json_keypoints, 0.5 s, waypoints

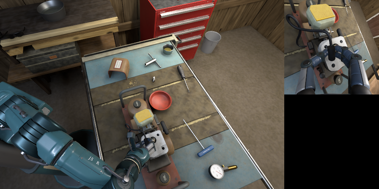R 187 -585 217, 71 -4 -70, 37 -83 42, 12, tips 0 -13 121, 10 13 122, -10 13 123. Camera 63 -629 797, 46 22 -86, 43 -90 0
{"arm": {"points": [101.2, -581.1, 301.2, 181.0, -572.3, 210.7, 192.7, -598.5, 223.9], "thumb": [0.0, -13.4, 121.2], "index": [9.7, 12.5, 122.3], "middle": [-9.7, 12.6, 122.8]}}

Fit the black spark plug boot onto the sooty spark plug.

{"arm": {"points": [80.9, -578.2, 274.6, 191.9, -577.9, 227.9, 194.3, -595.7, 237.9], "thumb": [0.0, 9.0, 109.1], "index": [9.7, -3.9, 114.9], "middle": [-9.7, -6.4, 113.8]}}
